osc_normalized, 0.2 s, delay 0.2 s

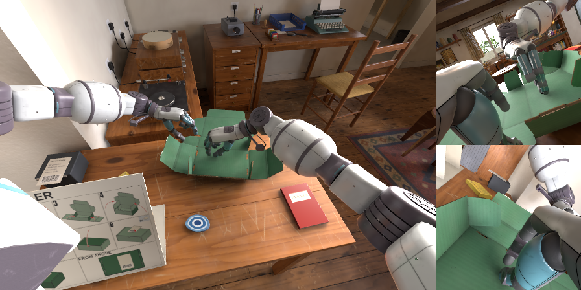R 626 301 807, -14 30 -94, -39 86 34, 0, tips 22 45 153, 24 72 155, 8 54 93. L 656 442 825, 11 -52 -85, -42 75 -51, 34, tips 21 -19 154, 22 -92 155, 8 -55 93. Base. Head 29 49. Camera 183 37 1438, 58 32 -75, 48 -88 0

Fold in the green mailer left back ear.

[0.000, 0.000, 0.000, 0.000, 0.000, 0.000, 0.73, 0.004, 0.006, -0.002, 0.000, 0.000, 0.000, 0.000, 0.000, 0.000, 0.030, -0.072, 0.097, 0.000, 0.000, 0.000, 0.73, 0.001, -0.015, -0.005, 0.000, 0.000, 0.000, 0.000, 0.000, 0.000, 0.000, 0.000, 0.000, 0.000, 0.000]
